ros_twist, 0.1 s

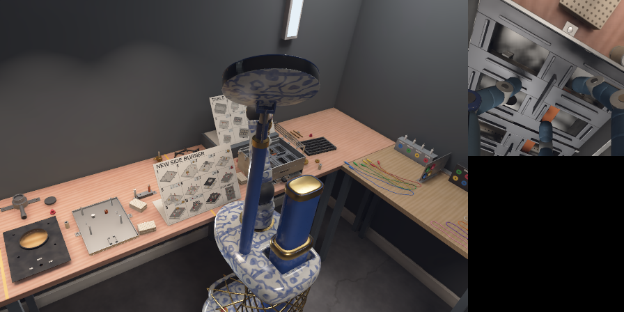R 384 -262 107, -4 -1 -100, 100 -3 -4, 67, tips 0 -40 147, 36 21 147, -37 21 147. Base. Camera -814 814 1202, 66 -49 -57, -55 -83 8

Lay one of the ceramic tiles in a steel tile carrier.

twist: {linear: {x: 0.003, y: -0.001, z: 0.176}, angular: {x: 0.00, y: 0.00, z: 0.00}}
gripper: {position: 0.065}
thumb: {thumb_x: 0.000, thumb_y: 0.000, thumb_z: 0.000}
index: {index_x: 0.000, index_y: 0.000, index_z: 0.000}
middle: {middle_x: 0.000, middle_y: 0.000, middle_z: 0.000}
cmd_vel: {linear: {x: 0.000, y: 0.000}, angular: {z: 0.00}}
